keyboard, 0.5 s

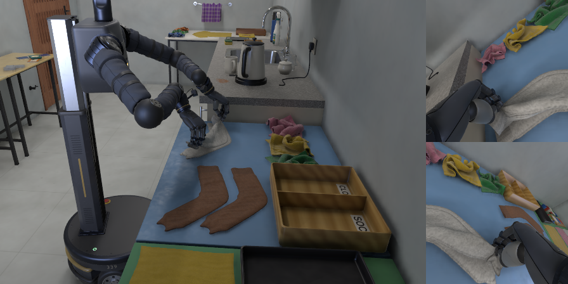R -53 612 1276, 0 100 0, 79 0 -61, 0, tips 11 50 119, 21 54 125, 2 58 127, -12 49 122, -27 51 109. L 47 613 1542, 0 100 0, -100 0 -7, 0, tips 16 -53 119, 23 -55 126, 4 -49 123, -12 -48 122, -27 -50 110. Base. Camera 670, 1 43 90, 100 -2 0

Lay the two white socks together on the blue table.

R> a13 f28 w1 L> a12 f28 w1
